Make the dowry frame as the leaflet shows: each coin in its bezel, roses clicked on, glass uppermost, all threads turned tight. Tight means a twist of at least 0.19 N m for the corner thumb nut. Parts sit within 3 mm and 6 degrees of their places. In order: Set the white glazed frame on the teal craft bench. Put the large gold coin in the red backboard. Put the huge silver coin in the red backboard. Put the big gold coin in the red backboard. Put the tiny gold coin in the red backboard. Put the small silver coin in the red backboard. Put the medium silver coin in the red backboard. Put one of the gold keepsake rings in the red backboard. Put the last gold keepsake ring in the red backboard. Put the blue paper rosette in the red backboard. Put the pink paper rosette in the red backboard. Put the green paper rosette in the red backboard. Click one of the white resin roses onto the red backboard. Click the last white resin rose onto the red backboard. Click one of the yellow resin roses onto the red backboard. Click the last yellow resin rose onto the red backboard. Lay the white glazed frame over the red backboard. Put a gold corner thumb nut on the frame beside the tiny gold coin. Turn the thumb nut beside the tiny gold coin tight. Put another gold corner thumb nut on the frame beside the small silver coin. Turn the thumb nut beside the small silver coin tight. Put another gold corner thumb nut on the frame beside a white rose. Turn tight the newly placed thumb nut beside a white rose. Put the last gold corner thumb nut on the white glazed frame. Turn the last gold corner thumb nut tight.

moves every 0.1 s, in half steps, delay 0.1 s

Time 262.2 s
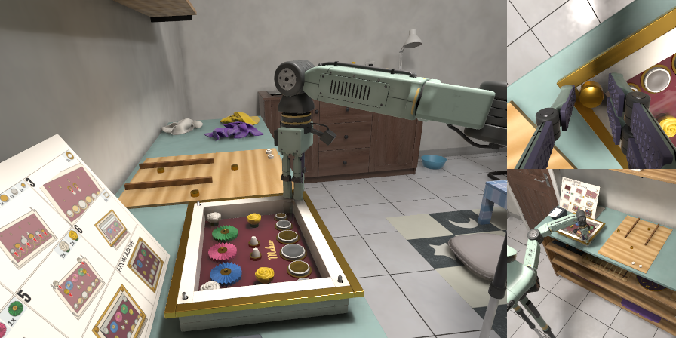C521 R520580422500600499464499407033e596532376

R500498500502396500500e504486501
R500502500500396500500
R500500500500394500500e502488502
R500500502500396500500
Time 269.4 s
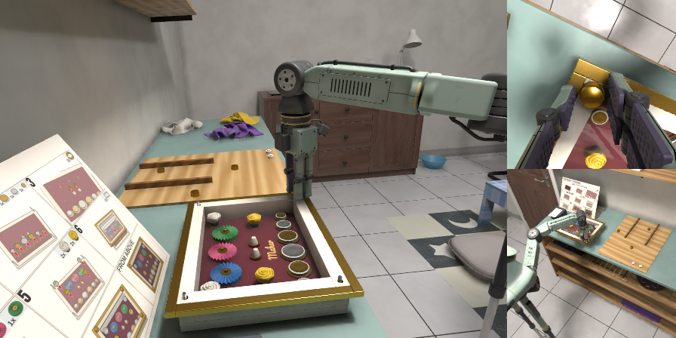C521 R520580422500600500557500418033e597529376

R500500500500394500500e504484503
R500500500500396500500
R500498500500396500500e504484503
R500500500500404500500
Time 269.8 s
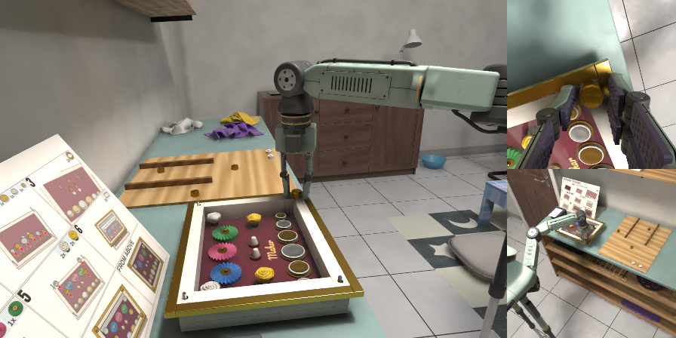C521 R520580422500600500599500483033e598526376

R500500500500438502500
hold
R500500500500496500500
R500500500500500500467
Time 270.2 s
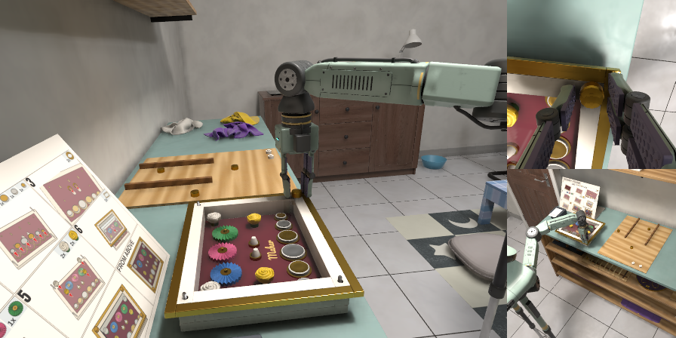C521 R520580422499600500598501520033e598524377

hold
hold
hold
hold
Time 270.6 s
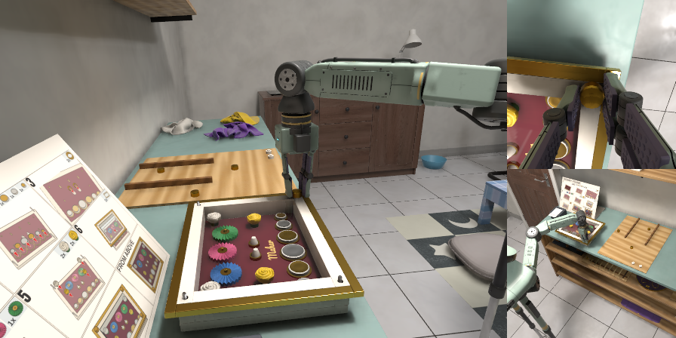C521 R520580422499600500598501520023e598524377

hold
hold
hold
R500500500500544498500e500502502
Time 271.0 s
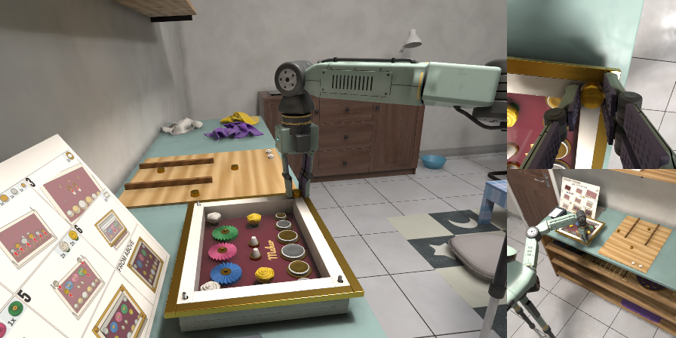C521 R520580422499600500598501520023e598524377

R500500500500588498500
R500500500500604500500e496514497
R500500500500604500500
R500500500498604500500
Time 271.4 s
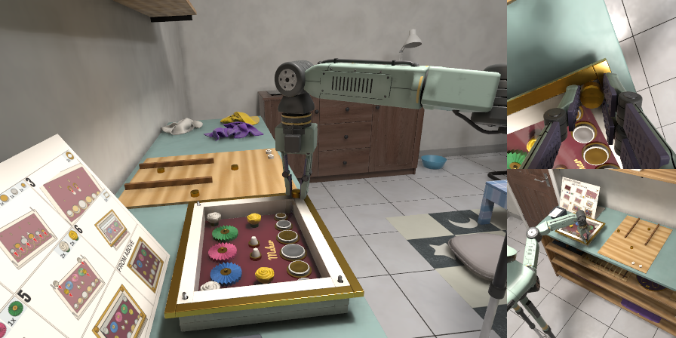C521 R520580422499600500592500460023e598526376

R500500500498606500500e496512499
R498500500500604500500
R498500500500606500500e496510501
R498500500498606500500
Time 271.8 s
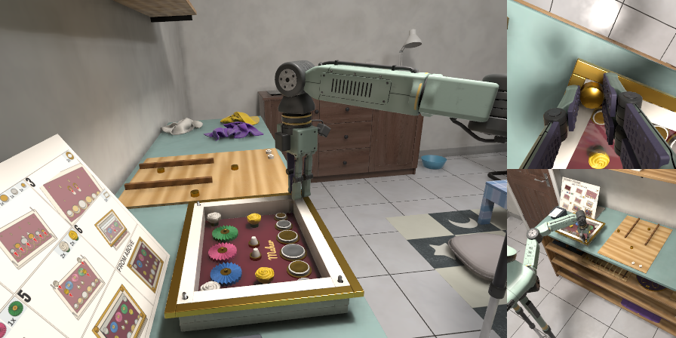C521 R520580422499600500536500407023e597530375

R498500500498604500500e496510501
R498500500498606500500
R498500500500604500500e498508500
R498500500500604500500
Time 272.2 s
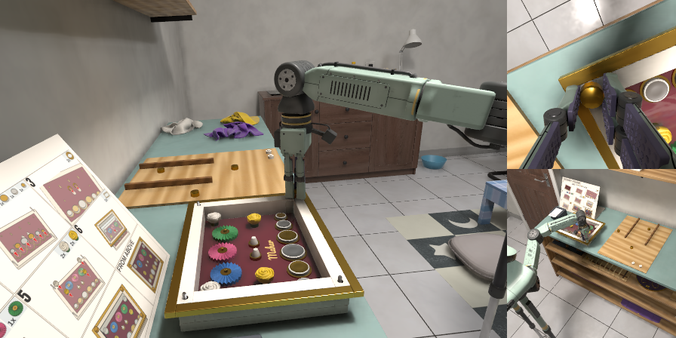C521 R520580422500600500459500409023e596533375

R498500500500606500500
R498500502500606500500e498508502
R498500502500604500500
R498500502500604500500e498506502
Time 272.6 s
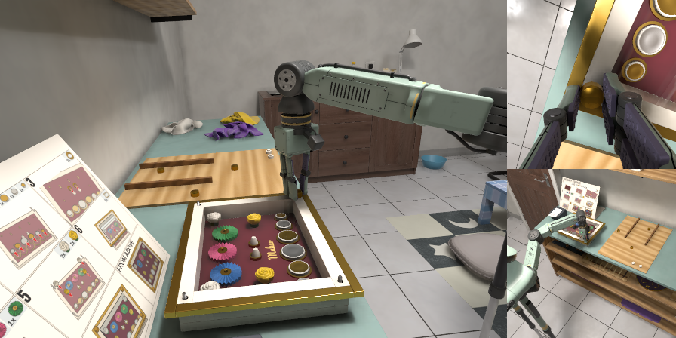C521 R520580422500600500407500464023e596535375

R498500502500606500500
R498500502500606500500e500506500
R500500502500604500500
R500500502500606500500e500508498
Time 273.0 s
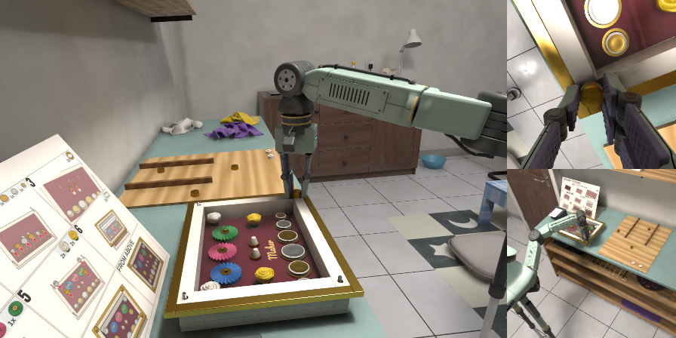C521 R520580422500600500409500541023e595536375

R500500502500606500500
R500500502500606500500e500502500
R500500502500604500500
R500500502500606500500e498504502
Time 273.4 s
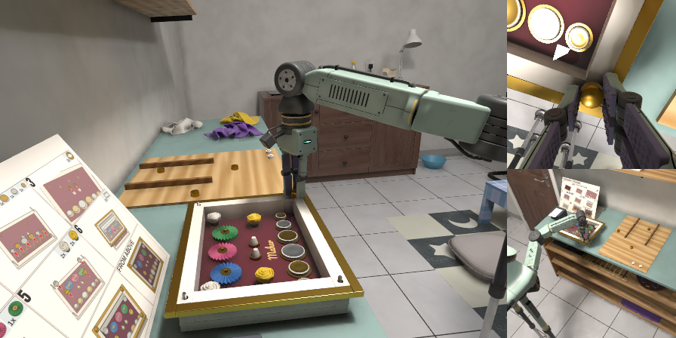C521 R520580422500600500465500594023e595538375

R500500502500598500510
R500500502500562500500
hold
hold
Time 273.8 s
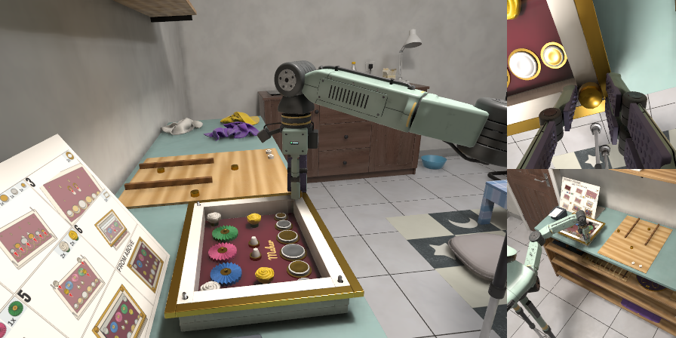C521 R520580423499600500521500598032e595539375

R500500498500492500500
R500500498500456500500e502492498
R500500500500416500500
R500500500500398500500e502490500
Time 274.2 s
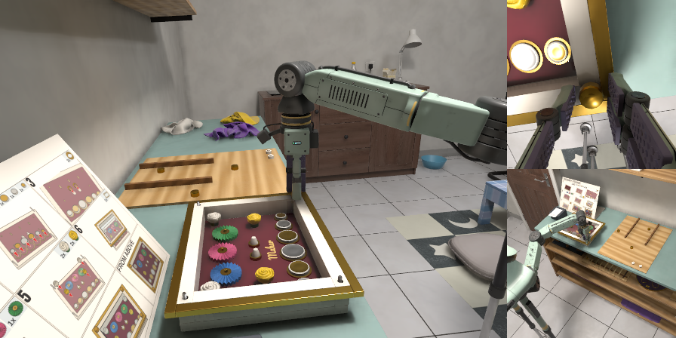C521 R520580422499600500499500600033e595539375

R500502500500398500500
R500500498500396500500
R500500500500396500500e502490500
R500500500500396500500
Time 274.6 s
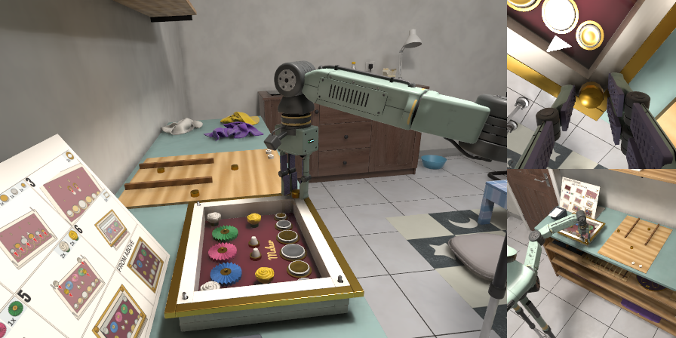C521 R520580422500600500429500571033e595538375

R500498500502394500500
R500500500502392500500e502494498
R500500500500396500500
R500500500500394500500e502488500
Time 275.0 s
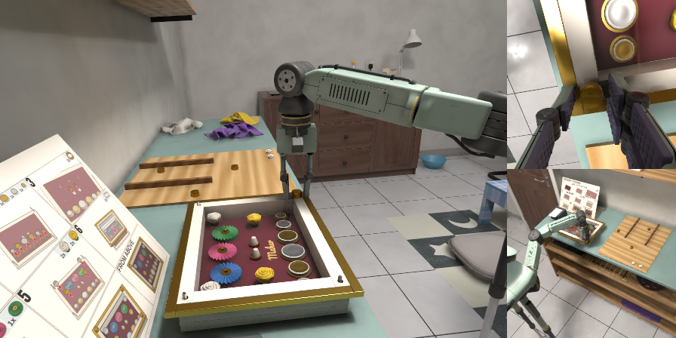C521 R520580422500600500400500499033e596536375

R500500500500394500500
R500500500500396500500e502490500
R500500502500394500500
R500500500500394500500e502486502
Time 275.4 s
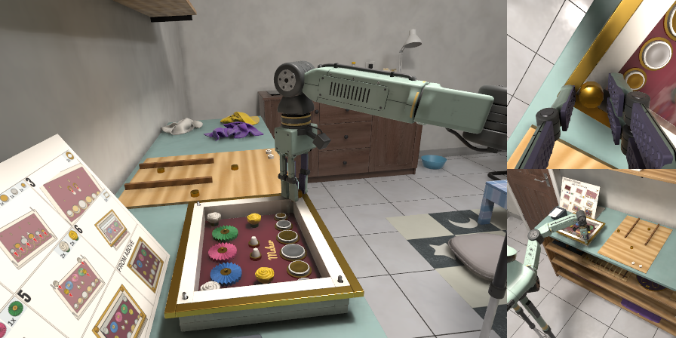C521 R520580422500600500430500429033e596534375

R500500500500394500500
R500498500500396500500
R500500500502394502500e504486499
R500500500502396502500
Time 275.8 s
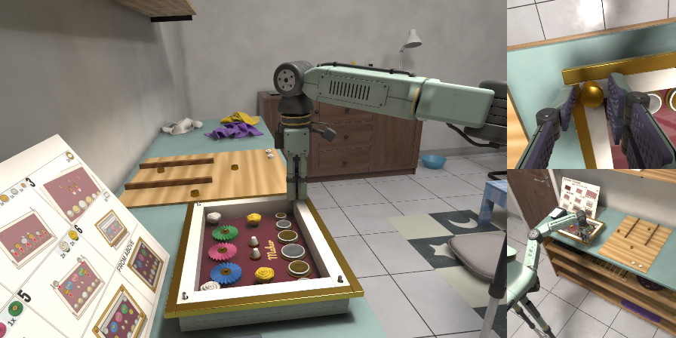C521 R520580422500600499493499400033e596532376

R502500500500398500500
R500500500500394500500e502488502
R500500500500394500500
R500498500502396500500e504482503
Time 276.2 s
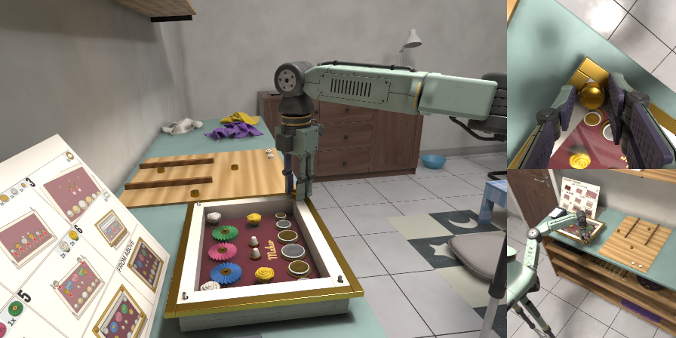C521 R520580422500600499573500431033e597529376

R500500500502398500500
R498500498500396500500
R500500500500402500500e504484503
R500500502500438500500
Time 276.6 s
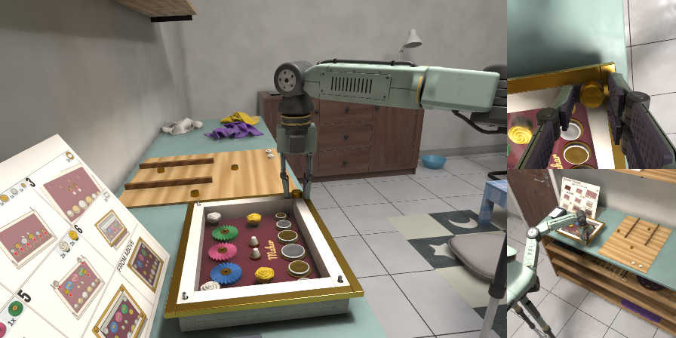C521 R520580422500600500600500502033e598526376

hold
R500500500
R500500500500500500467
hold
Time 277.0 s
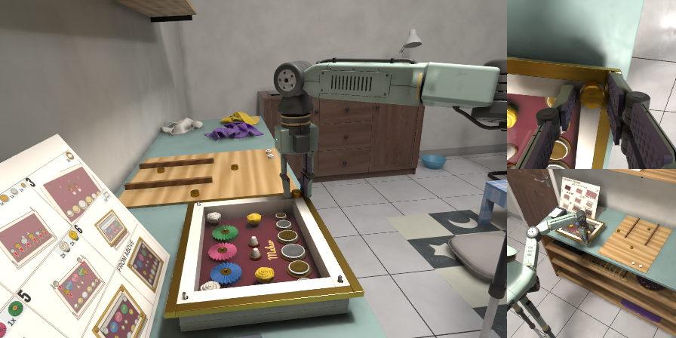C521 R520580422500600500598500520033e598525377

R500500500
hold
hold
hold
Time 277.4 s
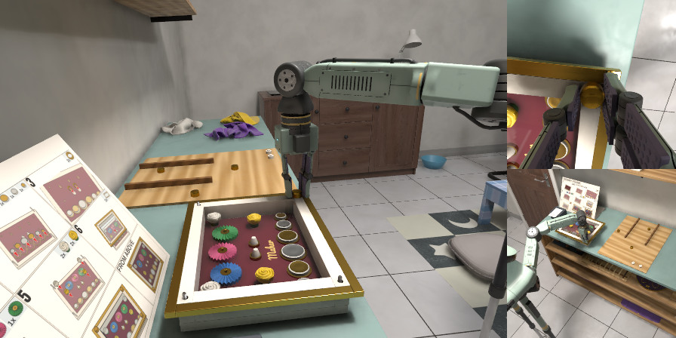C521 R520580422500600500598500520023e598525377

hold
hold
R500500500500546500500
R500500500500590500500e499514496
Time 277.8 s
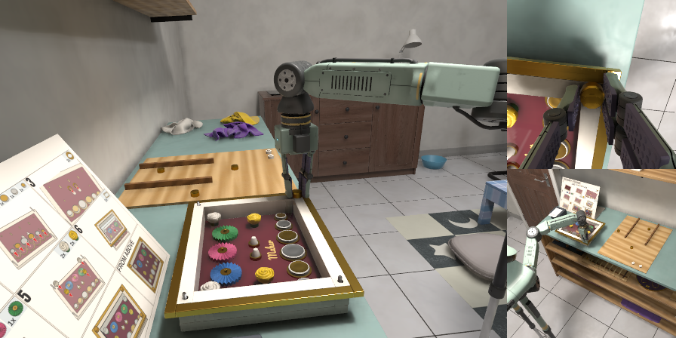C521 R520580422500600499599500516023e598525377

R500500500500604500500
R500500498500606500500e499514496
R500500498500608500500
R500500500500608500500e496512499
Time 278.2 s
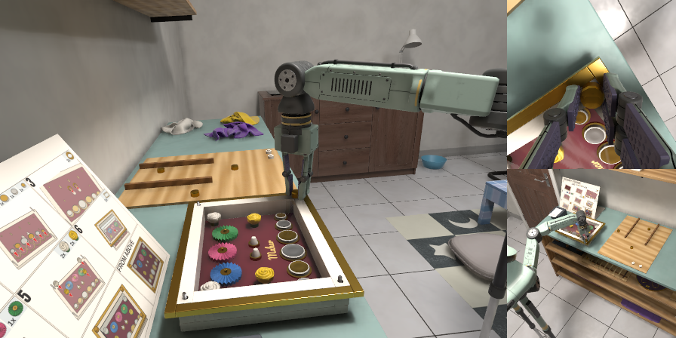C521 R520580422500600500581500441023e597528376

R500500500500606500500
R498500500498608500500e496512501
R498500500498608500500
R498500500498608500500e498512500
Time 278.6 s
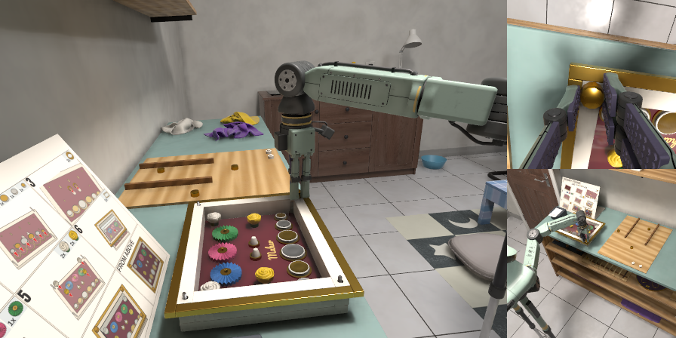C521 R520580422500600500514500401023e597531375

R498500500498608500500
R498500500500608500500e498504502
R498500500500606502500
R498500500500606502500
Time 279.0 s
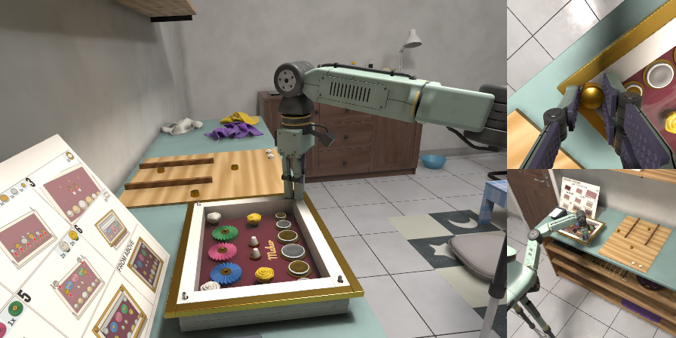C521 R520580422500600500438500422023e596533375

R498500500500606502500e498506500
R498500502500608502500
R498500502500606502500e498508500
R498500502500602502500
